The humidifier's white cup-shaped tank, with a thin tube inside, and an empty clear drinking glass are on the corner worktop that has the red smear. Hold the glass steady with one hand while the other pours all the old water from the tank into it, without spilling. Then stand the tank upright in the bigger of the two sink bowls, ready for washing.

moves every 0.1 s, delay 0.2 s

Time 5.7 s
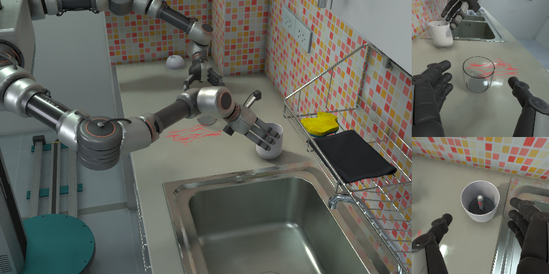C535 R546713556559571539555500417096t500442645i523556646m500555646r477555646e442669483 L502718618512533406401500488096t500557645i523444647m500444647r477444647e425654680

R514516510t500502499i500494500m500494500r500494500 L503511478t500498500i500504500m500504500r500504500
R507508505t500503499i500494500m500494500r500494500 L501505488t500498500i500504500m500504500r500504500
R502503502500500500500t500504500i500494500m500494500r500494500 Lt500497500i500504500m500504500r500504500
R500500500t500504500i500494500m500494500r500494500 Lt500496500i500504500m500504500r500504500
Rt500505500i500494500m500499500r500494500 Lt500496500i500505500m500505500r500505500
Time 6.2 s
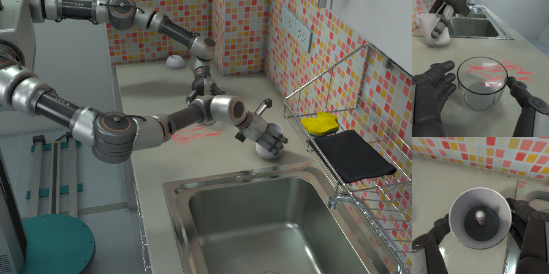C535 R553721560559571538555499416085t500445645i523547646m500548646r477547646e446672492 L504724608513533406401501487088t500555645i523449647m500449647r477449647e426661672

Rt500505500i500494500r500494500 Lt500496500i500505500m500505500r500505500
Rt500505500i500495500r500499500 Lt500496500i500505500m500505500r500505500
Rt500500501i500495500 Lt500496500i500505500m500505500r500505500
Ri500495500 Lt500496500i500505500m500505500r500505500
Rt500503500i500500501m500499500 Lt500496500i500505500m500505500r500505500
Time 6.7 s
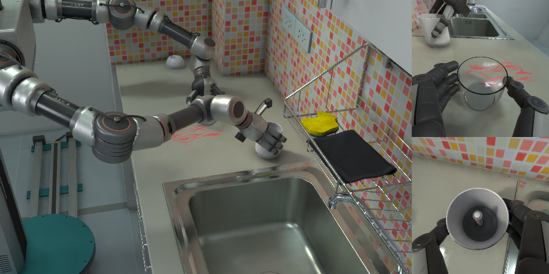C535 R552721560559571538555499416080t500449645i523540646m500546646r477544646e446672492 L504724608513533406401501487076t500550645i523456647m500456647r477456647e426660672

Rt500508500i500499500m500497500r500497500 Lt500501500i500505500m500505500r500500499
Rt500513499i500497499m500495500r500495500 Li500505500m500501500r500499500
Rt500514499i500494499m500494500r500493500 Li500505500
R500498500m500494500 Li500505500m500499500
R499490501t500513500i500493500m500493500r500491500 Lt500494500i500501500m500502500r500503500
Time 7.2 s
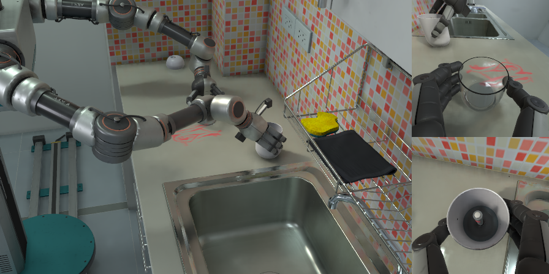C535 R552721560559571538555499416077t500451645i523539646m500545646r477544646e446672492 L504724608513533406401501487073t500550645i523462647m500459647r477457647e426660672

R496480503499499499500 Lt500489500i500502500m500504500r500505500
R485471509497497498500 Lt500485499i500504499m500506499r500507499
R475468517495495497500 Li500506499m500506499
R466475522492493496500 Li500507499m500507499
R460486527490492495500e497493492 Lr500507500
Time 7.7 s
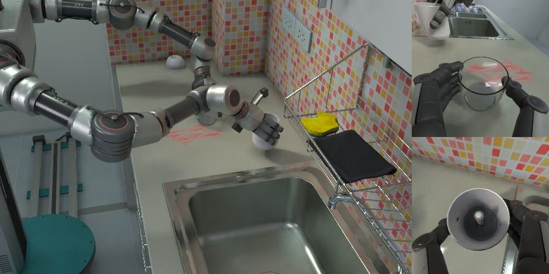C535 R546709564560571538558494419076t500451645i523539647m500545646r477544647e445668488 L504724608513533406401500487070t500547645i523462647m500459647r477458646e426660672

R459493530489490494500e499496497
R460496531488489493500e501498501
R464498531489490494500e503498505
R469500529491492495500
R478501523494494497500
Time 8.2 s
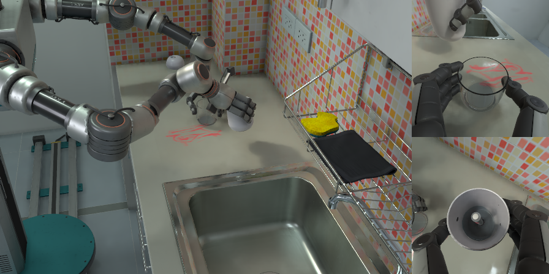C535 R526705580562571534569471433076t500451645i523538647m500545646r477544647e445666487 L504724608513533406401501487070t500547645i523462647m500460647r477458647e426661672

R486501516496496498500
R493500509
R498500502499499500500
hold
hold
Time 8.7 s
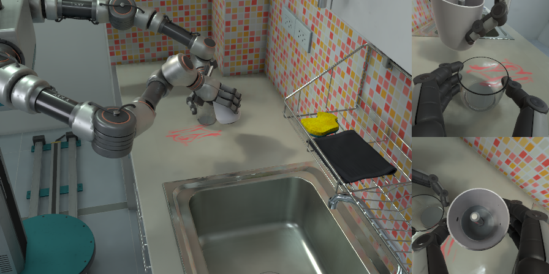C535 R519705587563571533572464440076t500451645i523538647m500545646r477544647e446667491 L504724608513533406401501487070t500547645i523462647m500460647r477458647e426660672

hold
hold
hold
hold
R499499502497499498500
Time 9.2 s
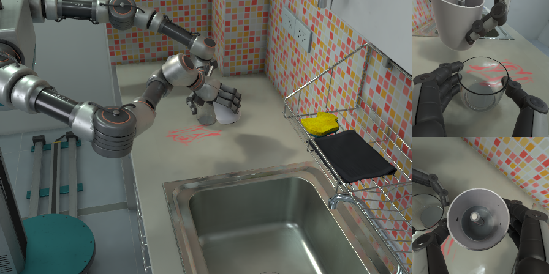C535 R519705587562571533572464440076t500451645i523538647m500545646r477544647e446667491 L504724608513533406401501487070t500547645i523462647m500460647r477458647e426660672

R498499505493497495500
R496498508489495492500
R495497510487494491500
R495497511486494490500e507493513
R495498511485494490500
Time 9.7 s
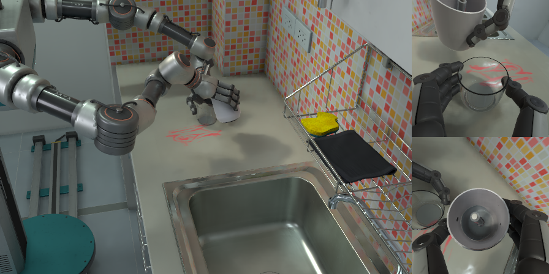C535 R518704590568569527571449452076t500451645i523538647m500545646r477544647e448667494 L504724608513533406401501487070t500547645i523462647m500460647r477458647e426660672

R496498510485494490500
R496499509485494490500
R497499507485494490500
R499499506486494490500
R499499505486494491500
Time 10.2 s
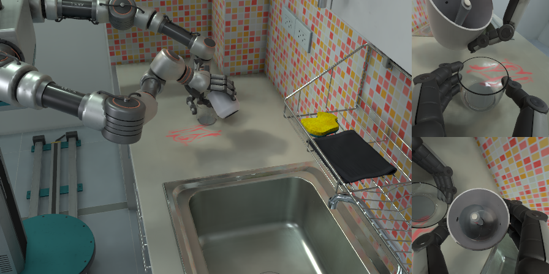C535 R516704595578561517563426477076t500451645i523538647m500545646r477543647e452664502 L504724608513533406401501487070t500547645i523462647m500460647r477458647e426660672

R498500505486493491500e504494510
R499500504486494490500e504493510
R499500505486494490500
R498500506486494491500
R497499505486494491500
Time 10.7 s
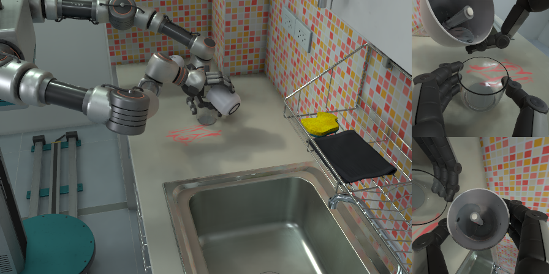C535 R515703597586549512549413506076t500451645i523538647m500545646r477543647e454662507 L504724608513533406401501487070t500547645i523462647m500460647r477458647e426660672

R496498506486494490500
R496498506486494490500
R497498506485494490500e503494510
R496498507485494490500e503492510
R495497507486494490500e503492511
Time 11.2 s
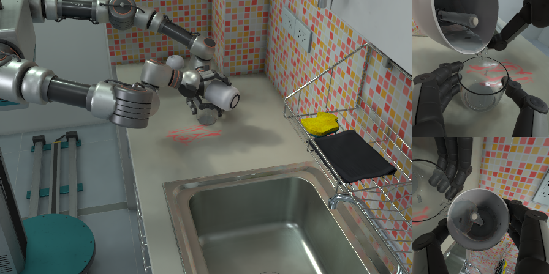C535 R514702600593536510530411535076t500451645i523538647m500545646r477543647e455661512 L504724608513533406401501487070t500547645i523462647m500460647r477458647e426660672

R494496507486494490500e502494508
R494497506486494491500e502495509
R495498506487494492500
R496498505490496493500
R497499503493497495500
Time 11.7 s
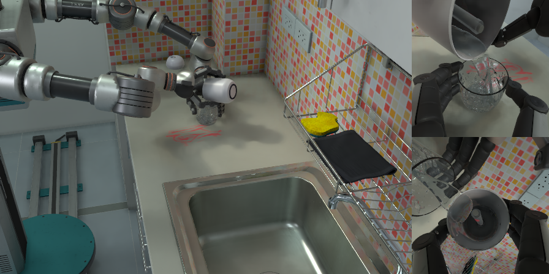C535 R511701604597522514510420560076t500451645i523538647m500545646r477543647e456657517 L504724608513533406401501487070t500547645i523462647m500460647r477458647e426660672

hold
hold
hold
hold
hold
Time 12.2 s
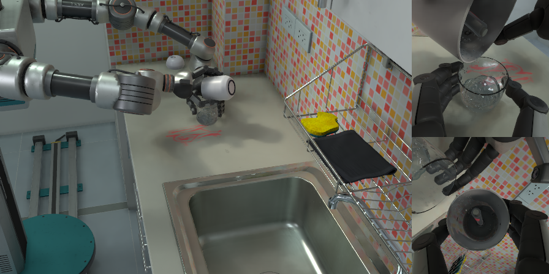C535 R510700605597519515504424565076t500451645i523538647m500545646r477543647e456657518 L504724608513533406401501487070t500547645i523462647m500460647r477458647e426660672

hold
hold
R503498494503502501500
R508496486508504502500 Lt500490500i500505500m500505500r500505500
R514494475514508504500e496501479 Lt500497500i500502500m500502500r500502500
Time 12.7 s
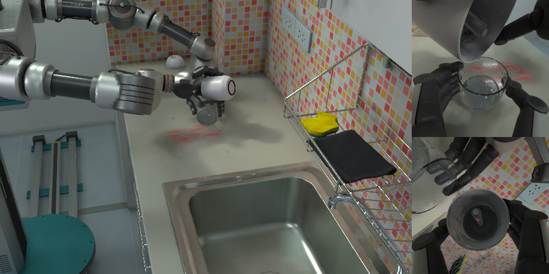C535 R511700604597519514506423563076t500451645i523538647m500545646r477543647e456657517 L504724608513533406401501487070t500547645i523462647m500460647r477458647e426660672

R518494465520511506500e494505474 Lt500501500i500499500m500499500r500499500
R520495457526514507500e491507467 Lt500501500i500499500m500499500r500499500
R520497452529516507500e489508465 Lt500502500i500498500m500498500r500498500
R518498450530517508500e487510465 Lt500502500i500497500m500497500r500497500
R516499450531517508500e485507464 Lt500506500i500493500m500493500r500494500
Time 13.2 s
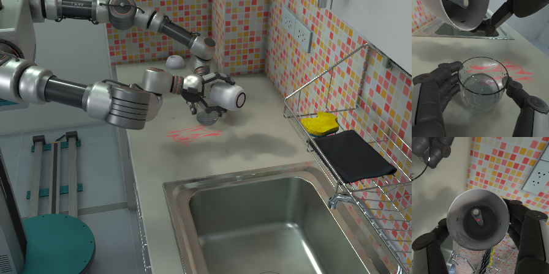C535 R520698584596527502525406524076t500451645i523538647m500545646r477543647e452660502 L504724608513533406401501487074t500549645i523460647m500458647r477457647e426660672

R515500451531517508500 Lt500510500i500485500m500488500r500489500
R515501451530517508500 Lt500513500i500482500m500485500r500486500
R514502450530517508500e482503468 Lt500509500
R513503449530517508500e481500469 L500500502t500504500
R513503448530517508500e479499469 L499496509
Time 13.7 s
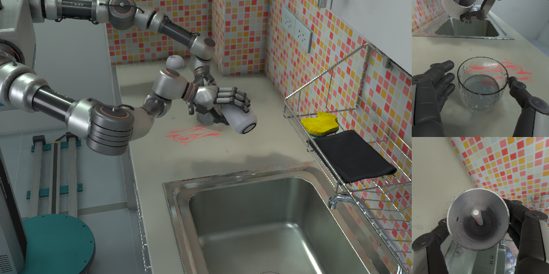C535 R529699557590544492537416460076t500451645i523538647m500545646r477543647e443663484 L504724608513533406401501487100t500561645i523443647m500443647r477442647e426660672

R513504446530516508500e477499469 L497492517
R514506444530516508500e476498470 L496486524m500499500
R515509443530516508500e477499474 L496480528
R517513442528515508500e479499478 L497475527
R518517442525514507500e483499483 L497473524
